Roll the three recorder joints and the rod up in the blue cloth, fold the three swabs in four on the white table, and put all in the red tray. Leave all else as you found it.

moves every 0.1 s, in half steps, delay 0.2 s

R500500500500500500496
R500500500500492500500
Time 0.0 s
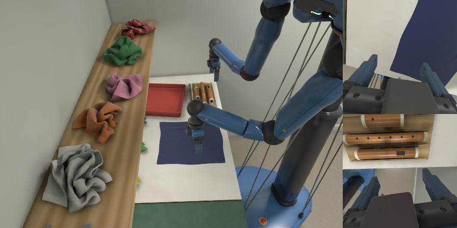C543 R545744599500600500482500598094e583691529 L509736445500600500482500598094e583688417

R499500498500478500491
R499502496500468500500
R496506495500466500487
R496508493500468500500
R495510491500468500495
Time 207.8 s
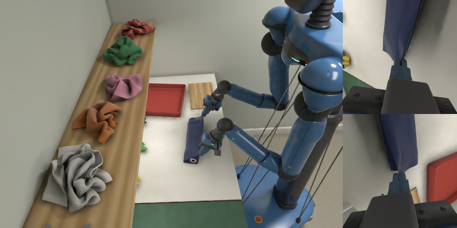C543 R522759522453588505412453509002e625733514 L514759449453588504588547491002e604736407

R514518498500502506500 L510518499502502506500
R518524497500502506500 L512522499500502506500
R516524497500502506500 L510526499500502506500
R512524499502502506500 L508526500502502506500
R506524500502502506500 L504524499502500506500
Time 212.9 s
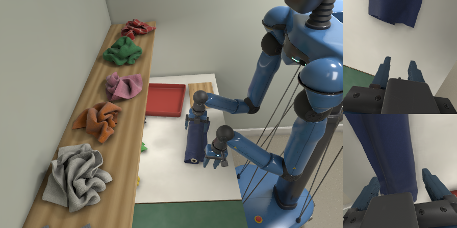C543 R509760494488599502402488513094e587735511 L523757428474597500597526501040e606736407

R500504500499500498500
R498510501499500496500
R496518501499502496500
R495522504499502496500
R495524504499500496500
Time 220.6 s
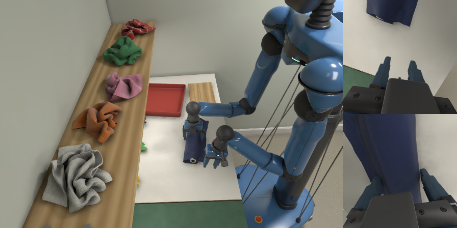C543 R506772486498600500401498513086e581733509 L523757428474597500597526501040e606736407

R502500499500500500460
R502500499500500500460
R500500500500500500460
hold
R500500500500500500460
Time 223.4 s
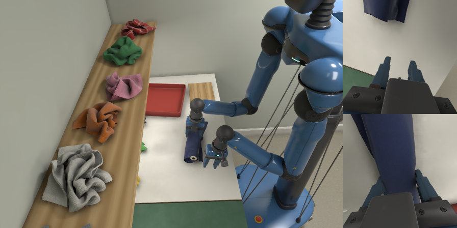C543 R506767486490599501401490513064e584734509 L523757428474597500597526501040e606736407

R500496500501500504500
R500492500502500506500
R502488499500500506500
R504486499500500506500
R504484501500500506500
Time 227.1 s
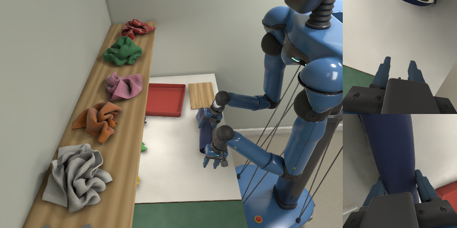C543 R524762497464593500407464503063e616735520 L523757428474597500597526501040e606736407

R520508511500496492500
R512504507500498492500
R505500503
hold
hold
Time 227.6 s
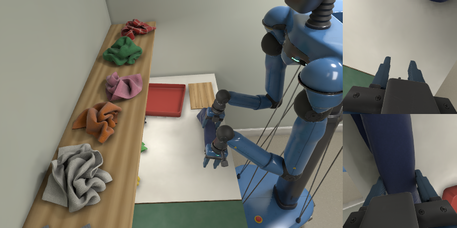C543 R529765501472596500404472500063e619734520 L523757428474597500597526501040e606736407

hold
hold
hold
R496494501499500498500
R492490500499500496500
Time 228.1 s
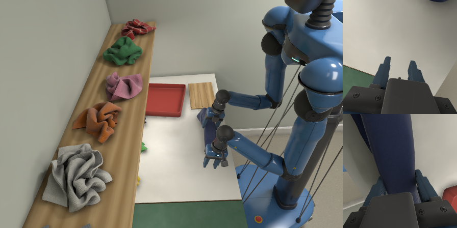C543 R529765501472596500404472501063e618734520 L523757428474597500597526501040e606736407

R486488502501500496500
R482488503501500496500
R480492502499498496500
R479498500499498496500
R478500502501500496500
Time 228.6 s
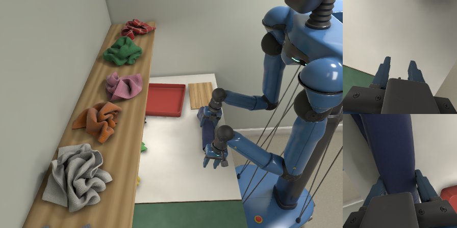C543 R526763501476597500403476500063e613735518 L523757428474597500597526501040e606736407

R476500503501500496500
R475500501501498496500
R477500500501498496500
R479500500501500496500
R479502500499500496500
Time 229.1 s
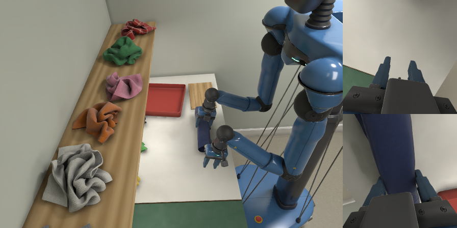C543 R519763501480598500402480499063e604736516 L523757428474597500597526501040e606736407

R484504501499498496500
R485506500500498494500
R487510500500500492500
R487512500500500494500
R491514498500500494500
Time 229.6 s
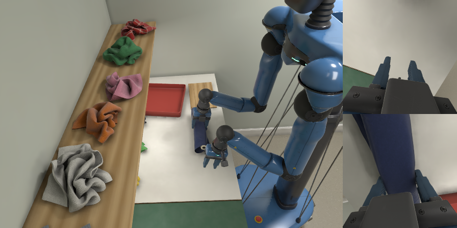C543 R514765502486599500401486498063e597736515 L523757428474597500597526501040e606736407

R494514500500500494500
R496516501500500492500
R500520500500500492500
R500522500500500492500
R500520500500500492490
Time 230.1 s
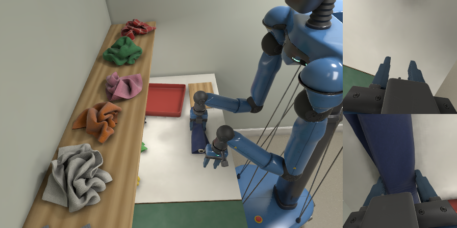C543 R512769501493600500400493498060e591735514 L523757428474597500597526501040e606736407

R501512502500500494490
R502510501500500494490
R504510501500502494490
R502510501501502496490
R502512501501500498490
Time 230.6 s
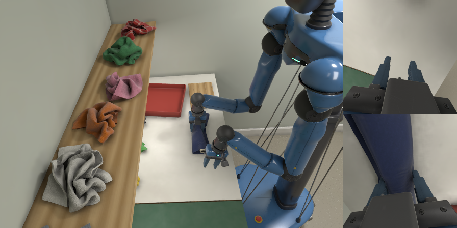C543 R511771501498600499400498498053e589735513 L523757428474597500597526501040e606736407

hold
hold
hold
hold
hold
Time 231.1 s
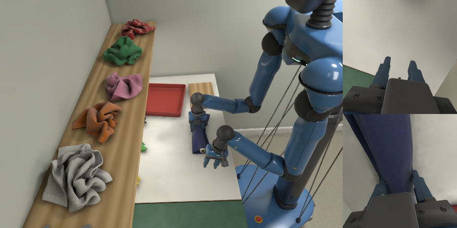C543 R511771502498600500400498498051e588735513 L523757428474597500597526501040e606736407

R504512501501500496490
hold
hold
R504514501501500498490
R504514501501500498490
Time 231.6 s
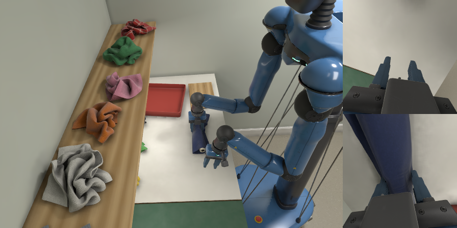C543 R511770502498600499400498498048e588735513 L523757428474597500597526501040e606736407

R504516501501502496490
R504516501501502496490
R506516500501500496490
hold
R506516500501500496490
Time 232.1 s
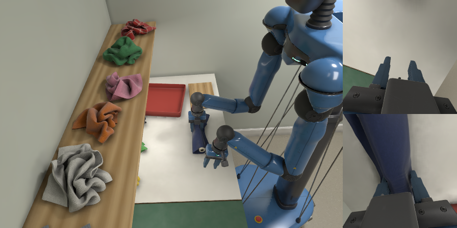C543 R511770501497600499400497499043e588735513 L523757428474597500597526501040e606736407

R506516500501500496490
R507518502503500495490
R509518502502500493490
R509520502500500494490
R507520502501500496490
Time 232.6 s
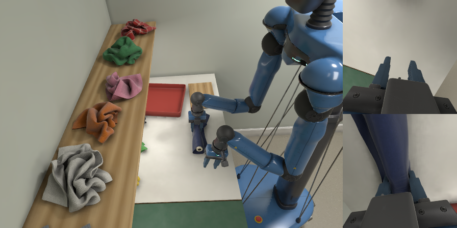C543 R511770501496600500400496499038e588735513 L523757428474597500597526501040e606736407

R507520502503500495490
hold
R507518502
R507516502500500494514
R507514502
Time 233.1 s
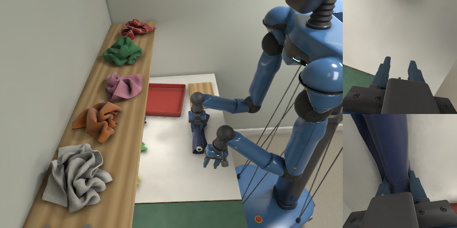C543 R511770501496600499400496499038e588735513 L523757428474597500597526501040e606736407

R507512502503500495517
hold
hold
hold
R500498500500498500503
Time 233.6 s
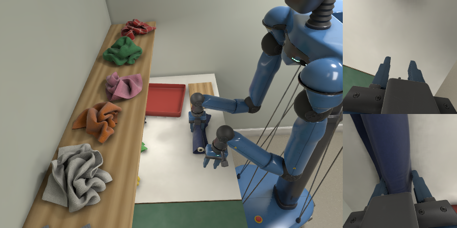C543 R512771502499600500400499499055e588735513 L523757428474597500597526501040e606736407

hold
R498500499500500500504
hold
R498500501500500500504
R498500501
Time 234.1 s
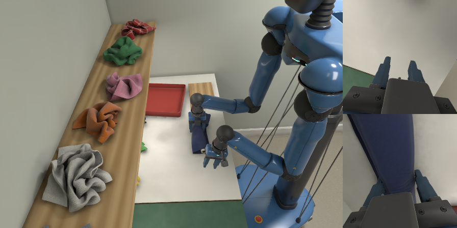C543 R512771501499600500400499498062e588735513 L523757428474597500597526501040e606736407

R498498501500500500505
hold
R498498501500500500505
hold
hold
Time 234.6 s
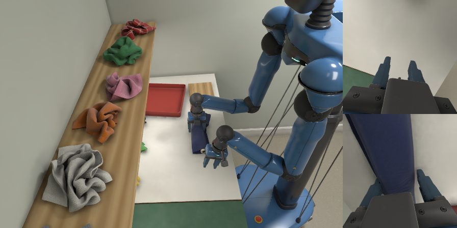C543 R511771502499600500400499498076e588735513 L523757428474597500597526501040e606736407

hold
R502488499500500506500
R502474499500500515500
R502460499499500519503
R502452499499500517500 L500498500500500500504
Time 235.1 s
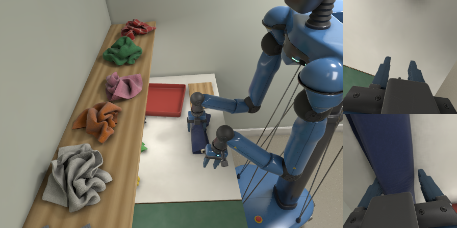C543 R511769502496600500400496498076e588735513 L523757428474597500597526501040e606736407

R502458499501500516500 L499500502506500500500
R501468502499500517500 L498502507515502500509
R498482509491500513500 L497504511518502499500
R497494520486500508500 L495506518520502498504
R498500536483500507500 L492508523520502498500
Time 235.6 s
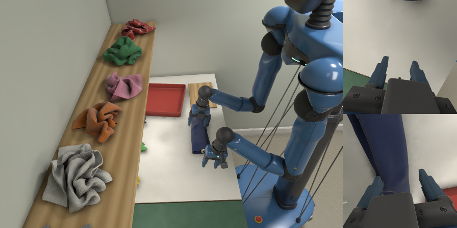C543 R511759502479598498402479498079e594736514 L523757429474596507597525502049e607736407

R496500551481500508500 L489508526519502501504
R495500566481500508500 L490508528519504501500
R495500576483498507497 L490510530518504499505
R495498583483498507497 L490510530518502499500
R492498588483500507500 L490510530519502501504
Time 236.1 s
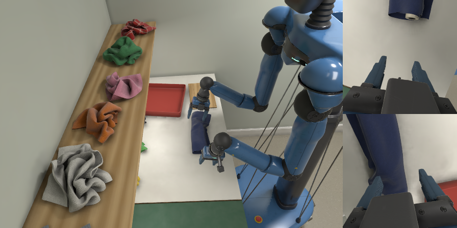C543 R510758515472594482404472502079e599736516 L520760436476594525597524504062e607736407

R491500590483500507500 L490508528519502501500
R493500590483500507500 L491508528518502499505
R494500585483500507500 L492508523518502499500
R494500579483500507500 L493506519520502498504
R495500568485500506496 L496504514520504498500
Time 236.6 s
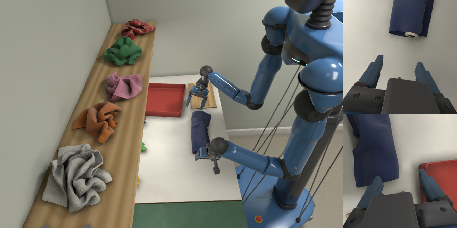C543 R509758540466588466406466507079e593736520 L518762444477588542597522507071e606736407

R496498557485500506500 L496502507517502501500
R497498540483500507500 L499502502511500501500
R499500525483500507500
R499500511
R499498502498500501500
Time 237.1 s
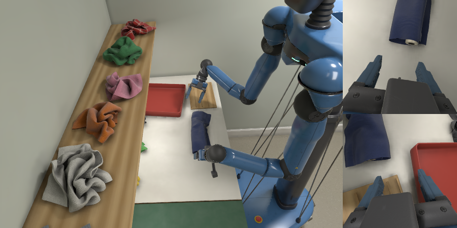C543 R508758556460578452409461512075e587734530 L517763447479581555598520508075e606736407

hold
R500500500
R501500498502500499503 L500498500500502500493
R506500486511502501500 L501500502497502497500
R512500471523504501507 L503504503494500495500
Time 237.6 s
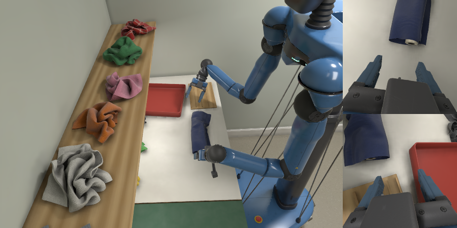C543 R508758556459577450409460513075e586733531 L517763447479581555598520508075e606736407

R521498452527504500500 L506506505492500494500
R529496435528504502504 L506508507492502494500
R533496421528504502500 L507510508494502493493
R536496416525506501504 L507512510494500493500
R537496420526506503500 L507514510492500494493
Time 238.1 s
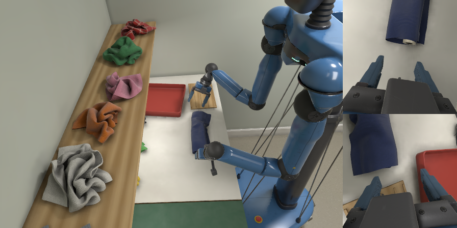C543 R513758544457585470410457507086e596736520 L518765448484585550599516506062e604736408

R533498430528504502504 L508514512492502494500
R526498446527504500500 L508514512494502493493
R517500466523504501500 L506514513494500495500
R510510485515502500500 L501512512494500495493
R505522494 L501510512494502493500
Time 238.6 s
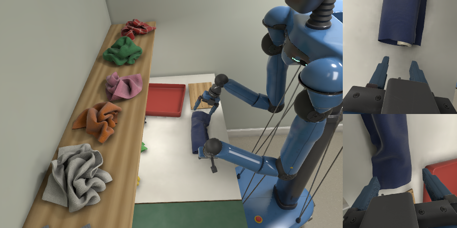C543 R521757525455589498411455499094e621734512 L520769452489589544599510504047e602736408

R502534499499500498500 L501510510494500495493
R502542501499500496500 L501510510498500499500
R502540501 L500508508500500500493
R500532500499500496500 L500504506
R491520498500500492500 L501502504500500500493
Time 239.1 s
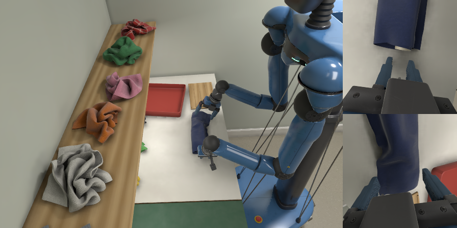C543 R522765524457590499410457499094e623733512 L520772454492591541600507503027e600736409

R479512500500500487500 L501500502
R473508500502500485500 L500500500500500500493
R475506499501500483500
R483508499500500479500 L500500500500500500496
R492512500499500475500
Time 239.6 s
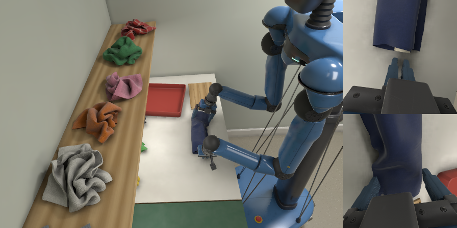C543 R518770524467594500406467498094e616735514 L520772455492591541600507503012e600736409

R496516499500500473500 L500498500500500500497
R498516499500500473500
R500512500500500473500
R500508500501500475500
R500504500501500483500
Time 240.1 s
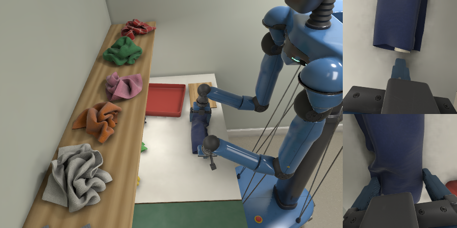C543 R516774524490600500400490499094e600736516 L520772455492591541600507503000e599736409

hold
hold
hold
hold
R500500500500500500496
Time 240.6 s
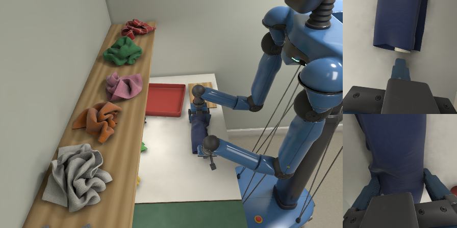C543 R516774524501600500400501499094e593736516 L520772455492591541600507503000e599736409

hold
R498500501
hold
R500500500500500500496
hold
hold
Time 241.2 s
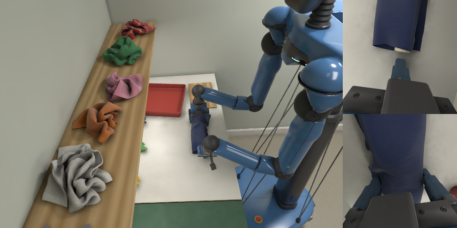C543 R516774524501600500400501499086e592736516 L520772455492591541600507503000e599736409

hold
R500498500501500502496
hold
R498500499500500500496
hold
R498500501498500501496
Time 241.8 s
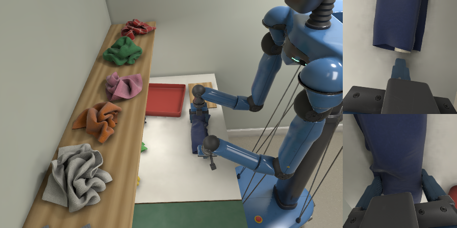C543 R516774524500600501400500499082e593736516 L520772455492591541600507503000e599736409

hold
R500500500500500500497
hold
hold
R500500500500500500497
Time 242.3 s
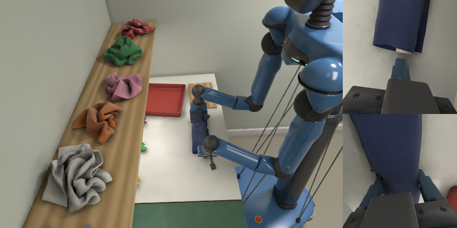C543 R515774524500600500400500499072e592736516 L520772455492591541600507503000e599736409

hold
R498498501
hold
hold
R500500500500500500497
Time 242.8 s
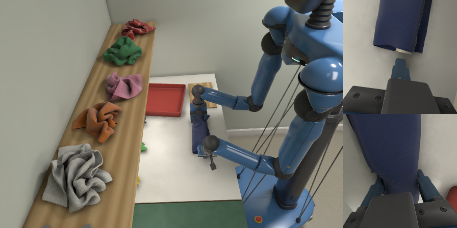C543 R515774524500600500400500499069e592736516 L520772455492591541600507503000e599736409

hold
hold
hold
R500500500500500500496
hold
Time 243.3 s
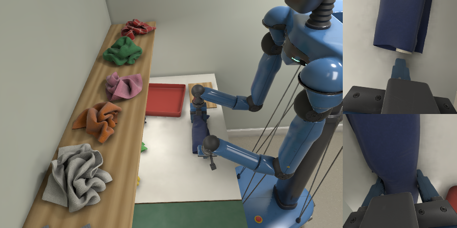C543 R515774524500600500400500499066e592736516 L520772455492591541600507503000e599736409

R500500500500500500496
hold
hold
hold
R500500500500498500496
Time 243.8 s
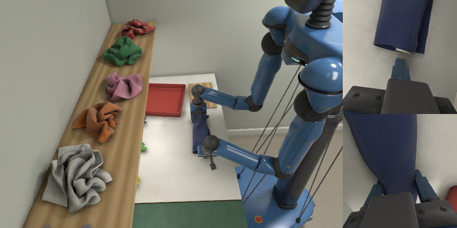C543 R515774524500600500400500499061e592736516 L520772455492591541600507503000e599736409

hold
R500500500500500500500
hold
hold
hold
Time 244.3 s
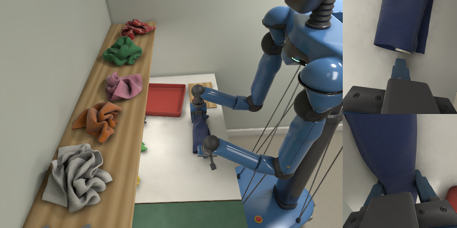C543 R515774524500600500400500498061e592736516 L520772455492591541600507503000e599736409

L501500510
L499500519
L499500517
L500500513
L500500508
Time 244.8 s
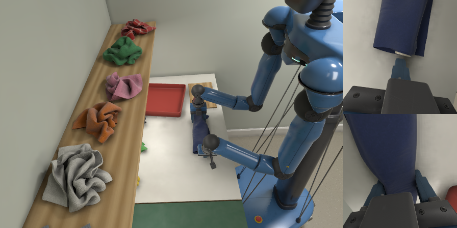C543 R515774524500600500400500498061e592736516 L520772457492591541600507503000e599736409

L500498506
hold
L501500502
hold
hold
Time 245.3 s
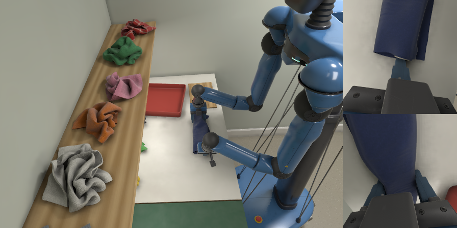C543 R515774524500600500400500498061e592736516 L520772459492591541600507503000e598736410

hold
L497488490
L495476485499500502525
L491464492488498508500
L488458503475496514540
L486460515467496516540
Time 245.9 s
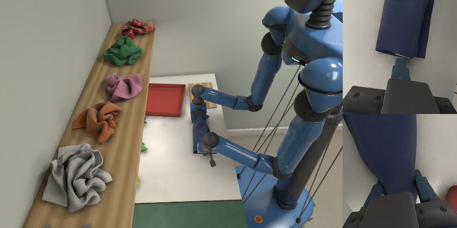C543 R515774524500600500400500498061e592736516 L519770458491591540600508503000e598736410

L488468522469496515540
L491480532477496507529
L492492542484498501526
L493498554487500498500
L493498562489500497511
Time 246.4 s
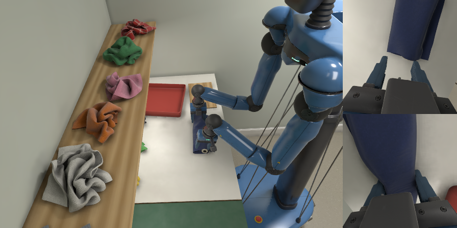C543 R515774524500600500400500498061e592736516 L516761462479597516598521504060e592735415

L495498566491498497500
L495500562491498497511
L497500547489500497500
L499498532489500497500
L498498515
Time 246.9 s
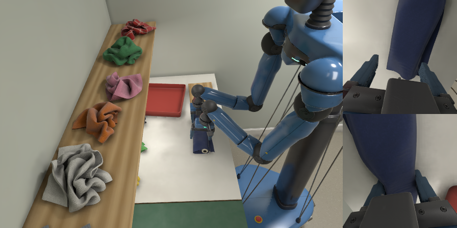C543 R515774524500600500400500498061e592736516 L515760479481598504598518503094e582731427

hold
hold
hold
hold
hold
